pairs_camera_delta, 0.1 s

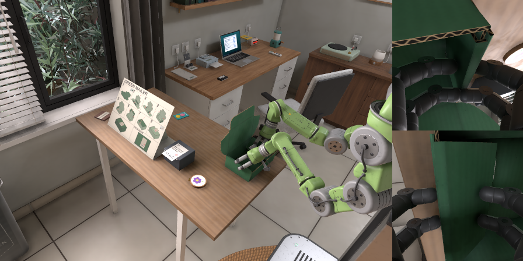R 353 105 1413, -21 86 47, -66 23 -72, 43, tips 18 -28 130, 18 31 131, -18 31 131, -18 -28 131. L 209 172 1285, -65 50 58, -59 15 -79, 6, tips 17 14 131, 18 -8 125, -18 -3 125, -18 10 124. Base. Camera 953, 7 -80 -60

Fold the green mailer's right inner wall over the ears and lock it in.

R: position x=-1 y=+9 z=+11 rotation rx=+4.9 ry=+3.2 rz=-3.6 grip=-9 thumb thumb_x=+0 thumb_y=+3 thumb_z=-1 index index_x=+0 index_y=-8 index_z=-2 middle middle_x=+0 middle_y=-7 middle_z=-2 ring ring_x=+0 ring_y=+4 ring_z=-2 | L: position x=+0 y=+21 z=+12 rotation rx=-1.9 ry=+0.7 rz=-1.7 grip=-6 thumb thumb_x=+1 thumb_y=-19 thumb_z=-14 index index_x=+0 index_y=+12 index_z=-8 middle middle_x=+0 middle_y=+21 middle_z=-11 ring ring_x=+0 ring_y=-28 ring_z=-11 | base forward=+0 left=+0 turn_left=+0.0
